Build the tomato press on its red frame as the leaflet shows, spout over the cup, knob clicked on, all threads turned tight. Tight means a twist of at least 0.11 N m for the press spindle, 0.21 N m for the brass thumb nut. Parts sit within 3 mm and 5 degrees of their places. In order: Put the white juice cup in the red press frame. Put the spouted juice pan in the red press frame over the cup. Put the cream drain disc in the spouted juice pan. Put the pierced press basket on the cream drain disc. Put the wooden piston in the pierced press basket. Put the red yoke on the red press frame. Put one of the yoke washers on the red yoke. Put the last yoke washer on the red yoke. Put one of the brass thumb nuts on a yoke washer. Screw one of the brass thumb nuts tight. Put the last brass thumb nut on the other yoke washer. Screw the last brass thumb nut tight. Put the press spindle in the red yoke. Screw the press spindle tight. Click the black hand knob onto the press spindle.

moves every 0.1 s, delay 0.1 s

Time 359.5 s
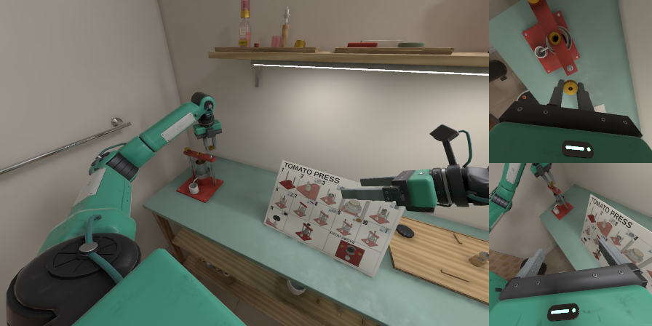C536 R566569322441558556578524557110e630609240 L460602416500600503588498548026e399578350

L499513501e502497502
L500506500
L500501499500500500500
hold
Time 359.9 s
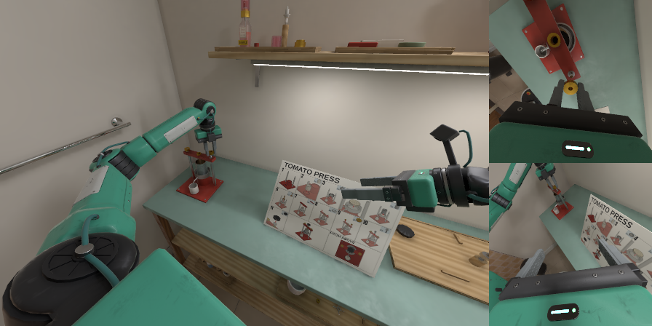C536 R566569322441558556578524557110e631609240 L460608417500600500588500548026e399577350

hold
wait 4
L500499499
L499499501
L497500503
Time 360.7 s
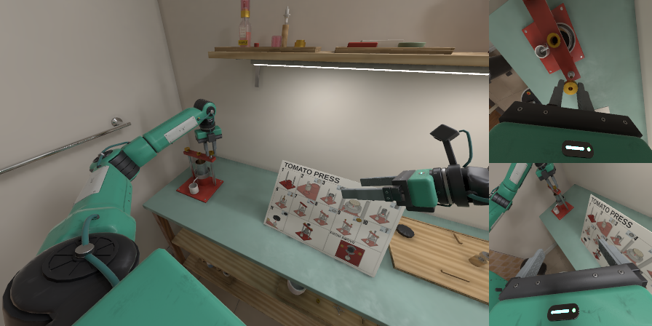C536 R566569322441558556578524557110e630609241 L460608417500600500588501548026e399577350

L497500503
L497500503
L498500502
L499500501
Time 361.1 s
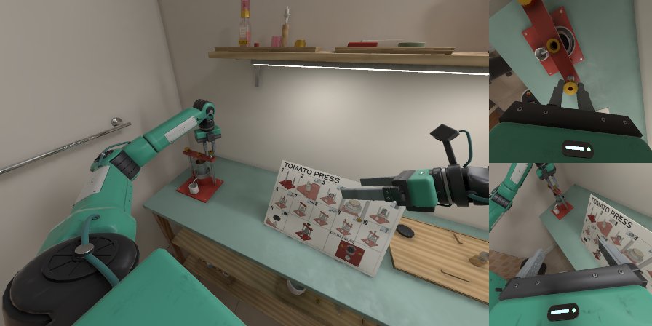C536 R566569322441558556578524557110e630609240 L459609419500600500588500548026e400577350

L499500500
L499501500
L500502499
L500503499
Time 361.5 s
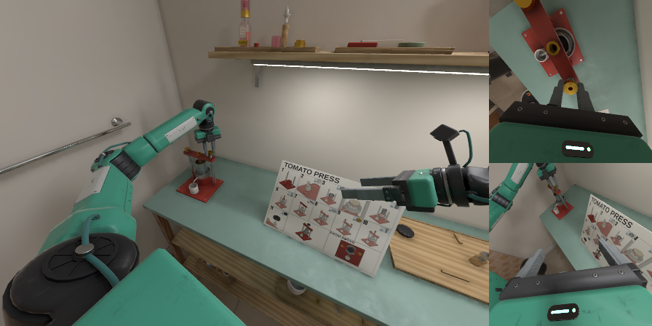C536 R566569322441558556578524557110e630609240 L458610420499600500588501548026e400577350

L500503499
L500503499
L500504498
L500504498
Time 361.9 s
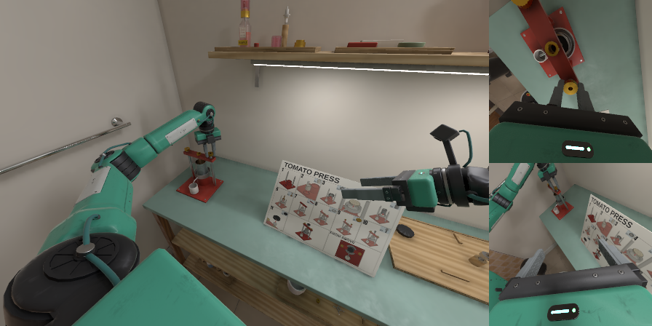C536 R566569322441558556578525557110e630609240 L458612420499600500588501548026e399578350

hold
hold
hold
hold
L500499499500522500500
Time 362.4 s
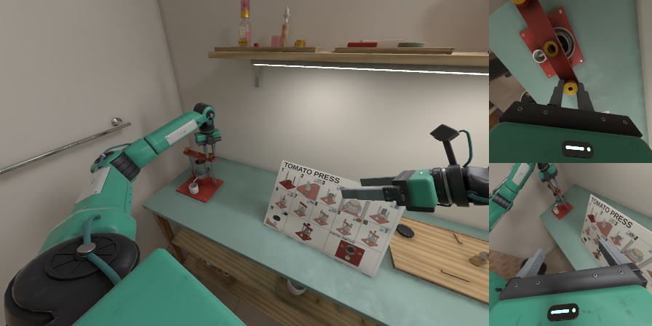C536 R566569322441558556578525557110e630609240 L458613420500600500588500548025e399578350

L500499499500544500500
L500499499500554500500
L500499499500554500500
L500499499500554500500
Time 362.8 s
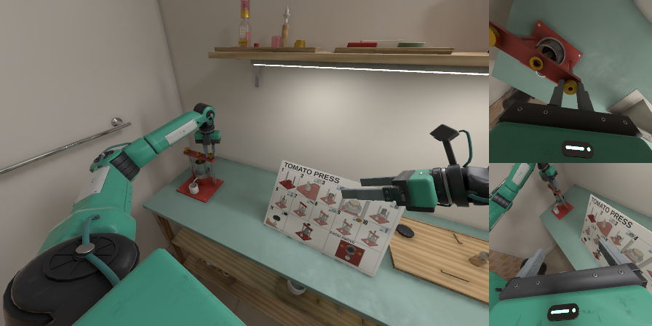C536 R566569322441558556578524557110e630609241 L458613420500600500598500480025e399577350

L500499499500554500500
L500499498500555500500
L500499498500555500500
L500499498500555500500
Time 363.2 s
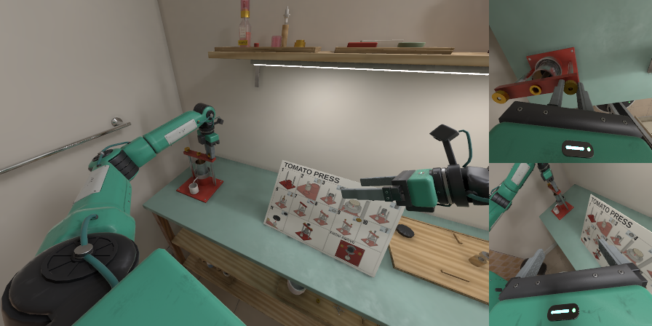C536 R566569322441558556578525557110e630609241 L458613420500600500554500416025e399576350

L500499498500554500500
L500499499500554500500
L500499499500555500500
L500499498500555500500
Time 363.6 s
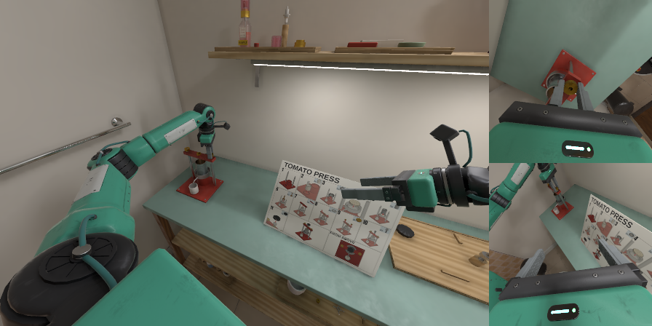C536 R566569322441558556578524557110e630609241 L458613420500600500478500403025e398575350

L500499498500554500500
L500499498500554500500
L500499498500555500500
L500499498500555500500
